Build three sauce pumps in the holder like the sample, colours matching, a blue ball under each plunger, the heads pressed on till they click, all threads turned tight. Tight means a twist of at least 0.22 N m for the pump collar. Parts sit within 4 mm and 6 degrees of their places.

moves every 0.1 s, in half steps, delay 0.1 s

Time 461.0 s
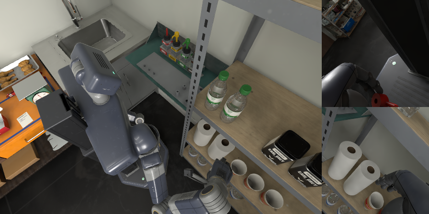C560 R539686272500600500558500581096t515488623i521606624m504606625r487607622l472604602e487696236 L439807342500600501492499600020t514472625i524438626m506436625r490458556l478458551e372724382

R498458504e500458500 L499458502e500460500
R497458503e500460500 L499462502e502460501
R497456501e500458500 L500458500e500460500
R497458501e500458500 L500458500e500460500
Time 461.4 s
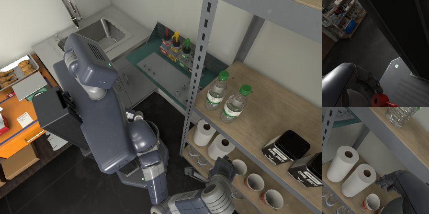C560 R539677273500600500558500581096t515488623i521606624m504606625r487607622l472604602e488687236 L439798342500600501492499600020t514472625i524438626m506436625r490458556l478458551e372715382

R499460502e500460500 L497460501e500460500
R499460502e500462500 L497462501e500460500
R497460501e500462500 L499462502t503486496e501460498
R497460501e499462502 L500462500e503460499
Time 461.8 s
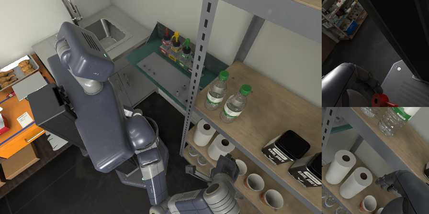C560 R540668273500600500558500581096t515488623i521606624m504606625r487607622l472604602e487678236 L439789342500600501492499600020t514472625i524438626m506436625r490458556l478458551e372706382

R497458501e500460500 L498458499e502458501
R497456501e500458500 L497456501e500458500
R497454501e501456498 L499456502e500458500
R497456501e501456498 L499458502e500460500
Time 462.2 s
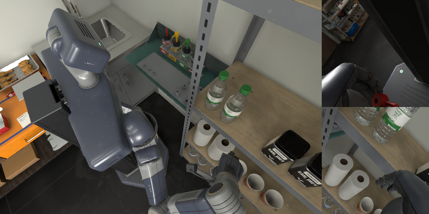C560 R539659272500600500558500581096t515488623i521606624m504606625r487607622l472604602e487669236 L439779342500600501492499600020t515472624i524438626m506436625r490458556l478458551e372697382

R498460504e500462500 L499462502e500462500
R498460504e500462500 L497462501e500462500
R497460501e500462500 L500460500e500460500
R497460501e499462502 L500460500e502460501
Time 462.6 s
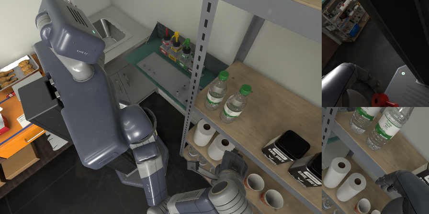C560 R540650273500600500558500581096t515488623i521606624m504606625r487607622l472604602e488660236 L439771342500600501492499600020t515472624i524438626m506436625r490458556l478458551e372688382

R497460501e499460502 L499460502e502460501
R497460501e500460500 L497460501e500460500
R497458501e500460500 L497460501e500460500
R499458502e500460500 L497460501e501460498
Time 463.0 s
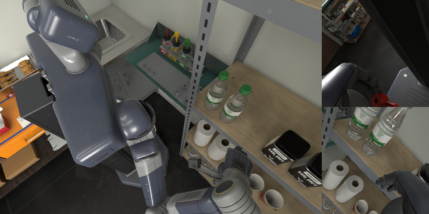C560 R539641272500600500558500582096t515488623i521606624m504606625r487607622l472604602e487652236 L439762342500600501492499600020t515472624i524438626m506436625r490458556l478458551e372679382

R498460504e500460500 L499460502e501460498
R497460503e498462499 L497462501e502462501
R497464501e497464501 L500466500e502462501
R497470501e496468505 L500472500e504462500
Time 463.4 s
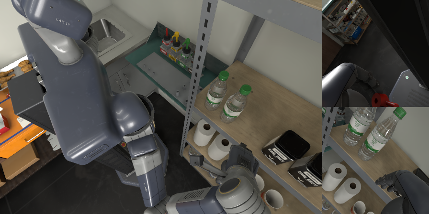C560 R539632272500600500558500581096t515488623i521606624m504606625r487607622l472604602e487643236 L439753342500600501492499600020t515472624i524438626m506436625r490458556l478458551e372671382

R497476501e496476505 L499478502e504470500
R497482501e499484502 L497484501e500482500
R498490504e501490498 L497490501e498492499
R498494504
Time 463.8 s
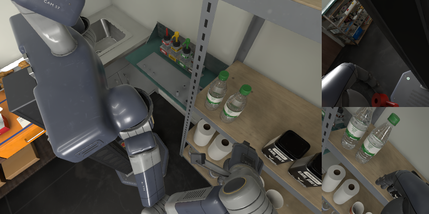C560 R539628272500600500558500581096t515488623i521606624m504606625r487607622l472604602e487639237 L439749342500600501492499600020t515472624i524438626m506436625r490458556l478458551e373666382

hold
hold
L505494502499496502500
R497498501 L518488504499490502500
L532478506500484504500
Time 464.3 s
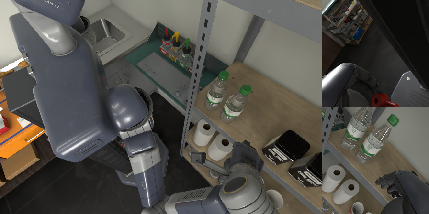C560 R540628273500600500558500581096t515488623i521606624m504606625r487607622l472604602e487639236 L440748342499600500490500599020t515472624i524438626m506436625r490458556l478458551e373666382

L542470508499480506500
L554458511497474507500
L561446515496470509500
L564434518497468512500
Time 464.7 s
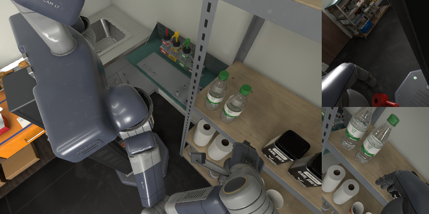C560 R540628272500600500558500581096t515488623i521606624m504606625r487607622l472604602e487639236 L450741343494600498473500596020t515472624i524438626m506436625r490458556l478458551e378669380

L563424522497468512500
L559418524495470511500
L553412524493472510500
L548410526493472510500
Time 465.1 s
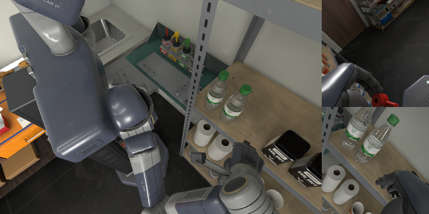C560 R540628273500600500558500581096t515488623i521606624m504606625r487607622l472604602e487639236 L464724348486599493451500587020t515472624i524438626m506436625r490458556l478458551e386672380

L542410528493474510500
L539410531493476510500t502485496i498510497m500506498
L535408535493476510500
L532412541491472509500
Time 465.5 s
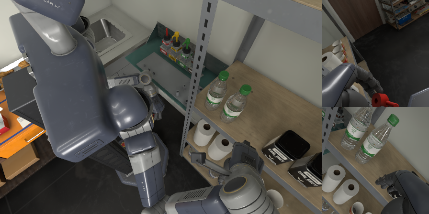C560 R540628273500600500558500581096t515488623i521606624m504606625r487607622l472604602e487639236 L473704354481597485435499576020t515472624i524438626m506436625r490458556l478458551e396674382

L533420548489470510500
L532430560486470511500t502484496
L530442575486470511500t502483495i498511496
L526454584485468509500
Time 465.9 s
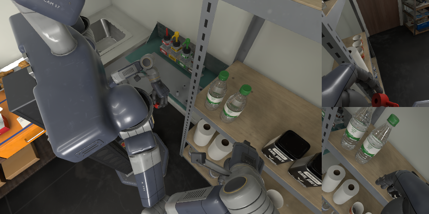C560 R540628273500600500558500581096t515488623i521606624m504606625r487607622l472604602e487639236 L481687365479593471419500559020t515472624i524438626m507436625r490458556l478458551e408675385

L521462590485468509500t503482495m500507498
L518472591483468508500
L516484591483470508500
L511496593481470507500t503481494
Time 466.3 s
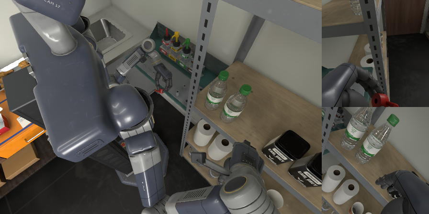C560 R540628273500600500558500581096t515488623i521606624m504606625r487607622l472604602e487639236 L486679384482588455407500538020t515472625i524438626m507436626r490458556l478458551e416675389

L507504595482468505500
L503508596483468503500
L501510595483468503500
L503516591481470503500
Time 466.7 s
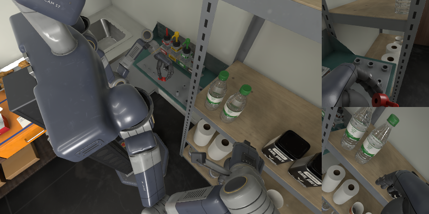C560 R540628273500600500558500581096t515488623i521606624m504606625r487607622l472604602e486639236 L488680405491579440401500514020t516472624i524438626m507436626r490458556l478458551e420674393

L504520583482470501500
L510530570483470499500
L515542555483470499500
L513552539487476499500
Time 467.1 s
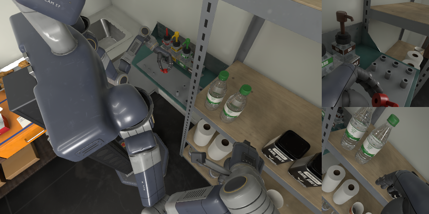C560 R540628273500600500558500581096t515488623i521606624m504606625r487607622l472604602e486639236 L491685421506570429400500492020t516472624i524438626m507436626r490458556l478458551e422673397

L509554524492482499500
L507544514495488498500
L503530508496492498500
L500514504
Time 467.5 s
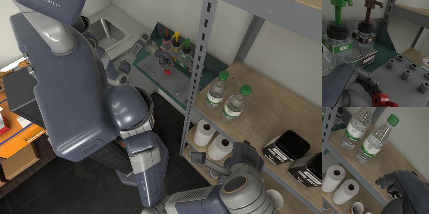C560 R540628273500600500558500581096t515488623i521606624m504606625r487607622l472604602e486639236 L494695426515564425402500479020t516472624i524438626m507436626r490458556l478458551e422674396

hold
hold
hold
hold
Lt502482495m499508497
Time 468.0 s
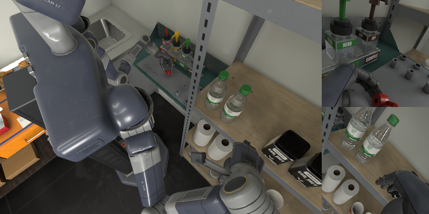C560 R540628273500600500558500581096t515488623i521606624m504606625r487607622l472604602e486639236 L494697427516564425402500479020t516472624i524438626m507436626r490458556l478458551e422674396

L496498498
hold
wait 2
L497502501
L497504501
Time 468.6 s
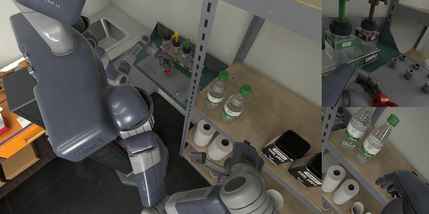C560 R540628273500600500558500581096t515488623i521606624m504606625r487607622l472604602e486639236 L494697426516564425402500479020t515472624i524438626m506436626r490458556l478458551e421674396

L497506501
L498508499
L496510498
L496508498
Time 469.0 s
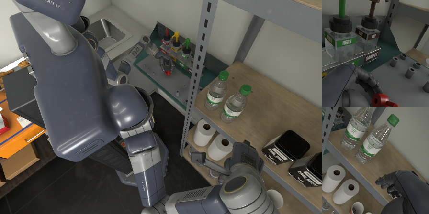C560 R540628273500600500558500581096t515488623i521606624m504606625r487607622l472604602e486639236 L494699426516564425402499479020t515472624i524438626m506436626r490458556l478458551e421674395

L497508501
L497508501
L497506501
hold
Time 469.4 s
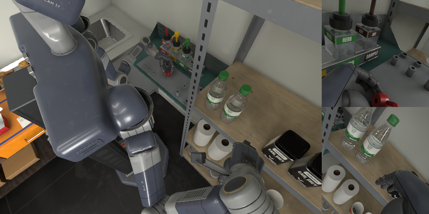C560 R540628273500600500558500581096t515488623i521606624m504606625r487607622l472604602e486639236 L494700427516564425402500479020t516472624i524438626m506436626r490458556l478458551e421674396

hold
Lt501486496i498509497m500506497
L498502499t500495499i499503499m500502499
Lt500501500i500499500m500499500
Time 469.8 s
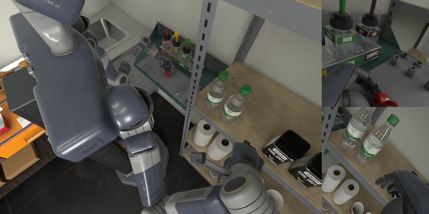C560 R540628273500600500558500581096t515488623i521606624m504606625r487607622l472604602e487639236 L494700427516564425402500478021t516472625i524437626m506436625r490458556l478458551e421674396

L496500498t500502500i500498500m500498500
L497498501t500503500i500497500m500497500
L496498505t500504500i500496500m500496500
L495494511t499510500i500487500m500489500r500500503l501502504
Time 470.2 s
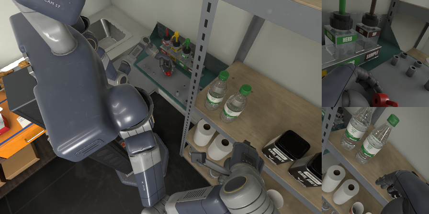C560 R540628273500600500558500581096t515488623i521606624m504606625r487607622l472604602e487639236 L494700427516564425402499479027t516476625i524434626m506433625r490458556l478458551e421674396

L494490513t499507500i500489500m500491500r500501504l500501503
L494484513i500493500r500502507l501502506
L494480513r500501504
L495474511r500500504l500501502
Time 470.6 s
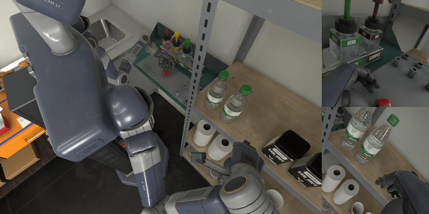C560 R540628273500600500558500581096t515488623i521606624m504606625r487607622l472604602e486639236 L493697430516564425402500478044t515483625i524424626m506424626r490459562l479460556e423673398

L497472507r500500502l500500502
L498480505r500500502
Lr500500502
Lr500500502l500500502
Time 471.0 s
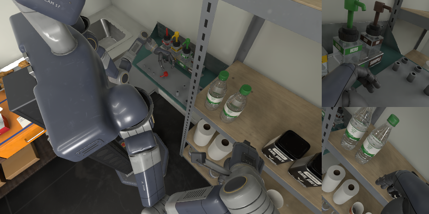C560 R540628273500600500558500581096t515488623i521606624m504606625r487607622l472604602e486639236 L493693431516564425402499478044t515483625i524424626m506424626r490459565l478460558e424673399

Lr500501501
L496500498504500502500t500498500i499501500m500501500
L497496492523502508500t500493499i499504499m500503499l501500500
L496492485544506515500t500499500i500501500m500501500
L496490480556506521500t499500500i500501500m500501500
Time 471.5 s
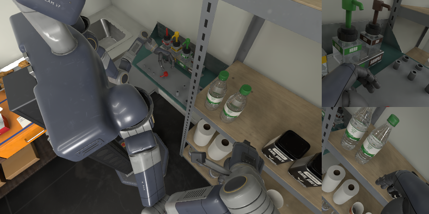C560 R540628273500600500558500581096t515488623i521606624m504606625r487607622l472604602e486639236 L493693430512574433402498479038t515479624i523426625m506425625r490460566l479461559e422673397

L496492480562506523500t500502500
L497494481564508524500
L499494482564508524500
L498496484564506524500
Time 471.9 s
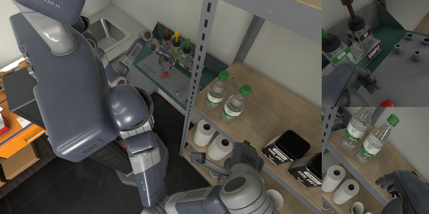C560 R540628272500600500558500581096t515488623i521606624m504606625r487607622l472604602e486639236 L492692427494596474402489482040t515481624i524426625m506426625r490460566l479461559e418675392

L497498483564506524500
L495498482563506526500
L495498482563506526500
L497500483559506524500
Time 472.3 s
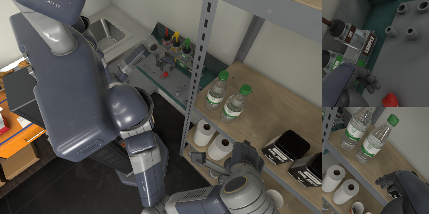C560 R540628273500600500558500581096t515488623i521606624m504606625r487607622l472604602e487639236 L491692425475594522404480479040t515481624i523426625m506426625r490460566l479461559e415675389

L496502485552506521500
L495500491532504512500
hold
hold
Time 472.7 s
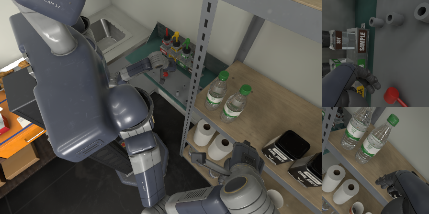C560 R540628272500600500558500581096t515488623i521606624m504606625r487607622l472604602e487639236 L491691423466580550406476475040t515481624i523426625m506426625r490460566l479461559e414675388

hold
hold
hold
L497500503
L497502503
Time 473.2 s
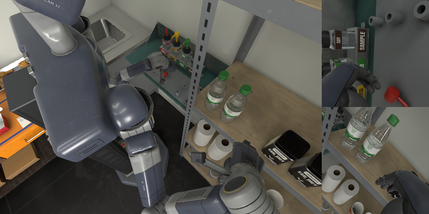C560 R540628273500600500558500581096t515488623i521606624m504606625r487607622l472604602e487639236 L491691424466580550406475475040t515481624i523426625m506426625r490460566l479461559e414675388

hold
hold
hold
L498508499
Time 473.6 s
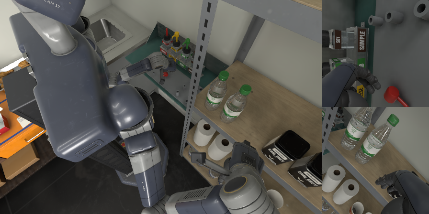C560 R540628273500600500558500581096t515488623i521606624m504606625r487607622l472604602e487639236 L490691424466580550406475475040t515481624i523426625m506426625r490460566l479461559e414675388

L498520499
L498526499
L498528499
L496526500
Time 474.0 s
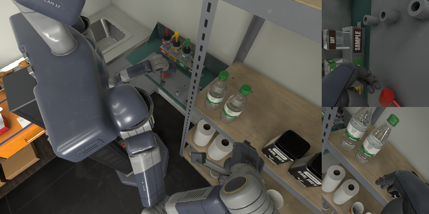C560 R540628273500600500558500581096t515488623i521606624m504606625r487607622l472604602e487639236 L491697424466580550406475475040t515481624i523426625m506426625r490460566l479461559e412675387

L497522501
L497512501
L496506500500498500500
hold
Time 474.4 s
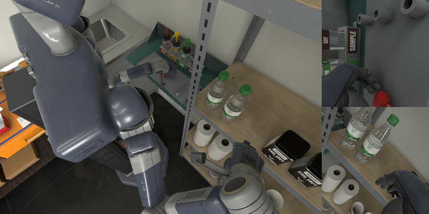C560 R540628272500600500558500581096t515488623i521606624m504606625r487607622l472604602e487639236 L491699424466580550406476475039t515481624i523428625m506426625r490460566l479461559e411675387

Li501497500
Lt500496500i501502500m500504500
Lt500495500i501503500m500505500
Lm500505500
Lt500496500i501503501m500505500
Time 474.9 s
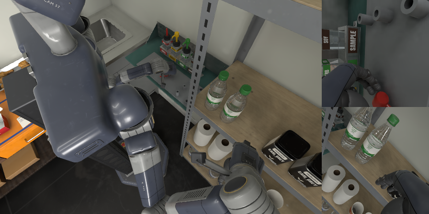C560 R540628273500600500558500581096t515488623i521606624m504606625r487607622l472604602e487639236 L491699424466580550406476475031t515476624i523431625m506430625r490460566l479461559e411675387

Lt500496500i501503501m500505500
Li501503501m500505500
Lt500496500i500505500m500505500
Lt500501500i501500500m500505500
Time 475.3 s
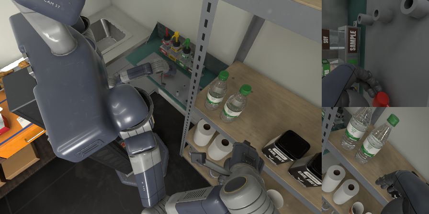C560 R540628273500600500558500581096t515488623i521606624m504606625r487607622l472604602e487639236 L491699424466580550406476474024t515474624i524434626m506436626r490460566l479461559e411675387

Lt500499500i500501500m500501500
Lt500493498i500503499m500502498
Lt501486497i499505499m500503498r500500497l500500497
Lt501483496i499507498m500506497
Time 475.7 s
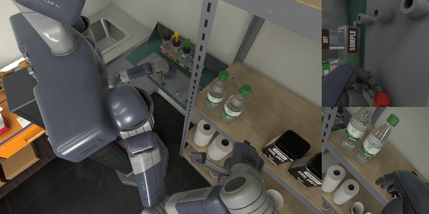C560 R540628273500600500558500581096t515488623i521606624m504606625r487607622l472604602e487639236 L491699424466580550406476474022t515473624i523436625m506437625r490460565l479461559e411675387

Lt502485496r500500497
Lr500500497l501500498
Li499508498r500500497l501499498
Ll501499498
Lr500500497l500500498
L496500500
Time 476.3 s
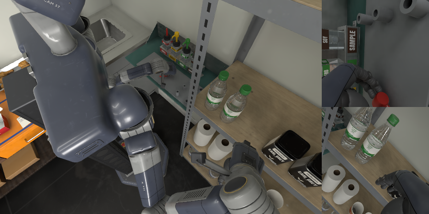C560 R540628273500600500558500581096t515488623i521606624m504606625r487607622l472604602e487639236 L491699424466580550406476475021t515472624i523436625m507437625r491460560l479460554e411675387

L496488500r500499497l500500498
L496476500496500498500
L496474505477500492500t502491498i500506498m499504499l500499498
L494478508456500487500r499499499
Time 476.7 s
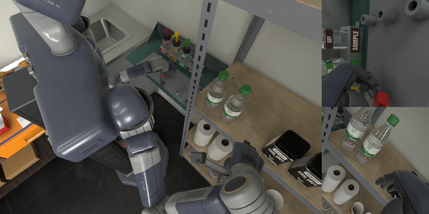C560 R540628273500600500558500581096t515488623i521606624m504606625r487607622l472604602e487639236 L490696424468584544406476476021t515472624i524435626m506437625r491459557l479460552e412675387

L496482509445500482500
L495488511443500481500t501489497i499507498r499498499l500499499
L494492513442500483500t501487497i499508498m500504499
L495498511439500484500t501486496m500505498
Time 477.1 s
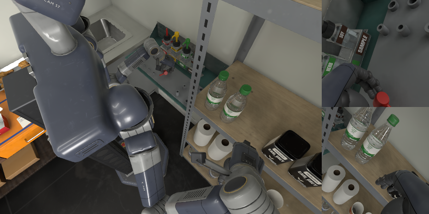C560 R540628273500600500558500581096t515488623i521606624m504606625r487607622l472604602e487639236 L490694424480598504403480486021t515472624i524435625m506438625r490458556l478458551e416675390

L496504509439500485500
L493508510440500488500i498509498
L496510509443500490500
L497510507449500490500
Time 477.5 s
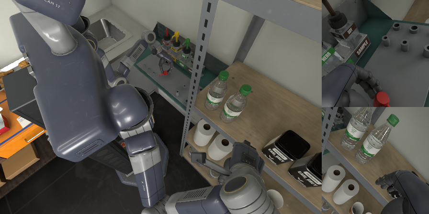C560 R540628273500600500558500581096t515488623i521606624m504606625r487607622l472604602e487639236 L490695425488591461401485494021t515472624i524435626m506437625r490457556l478458551e421674395

L498506505470500493500
L497502503
Lt502489497i499508497m500504498
Lt502491498i499507498m500503499
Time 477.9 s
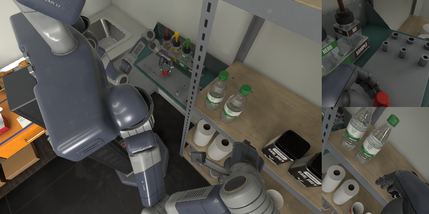C560 R540628273500600500558500581096t515488623i521606624m504606625r487607622l472604602e486639236 L490696425491585449401487495021t515472624i524435626m506438625r490457556l478458551e422673397

hold
hold
hold
L498504499505500498500
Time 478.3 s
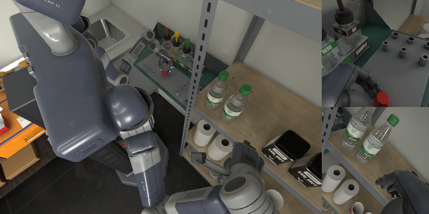C560 R540628273500600500558500581096t515488623i521606624m504606625r487607622l472604602e486639236 L490696425491586449401487495021t515472624i524435626m506438625r490457556l478458551e422673397

L498506499510502498500
L498506499510502498500
L498508499507502499500
L497508501
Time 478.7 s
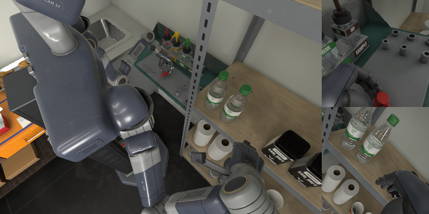C560 R540628273500600500558500581096t515488623i521606624m504606625r487607622l472604602e486639236 L490698425491589455401488496021t515472624i524435626m506438625r490457556l478458551e421674395

L497508501
L497508501
hold
L496502500
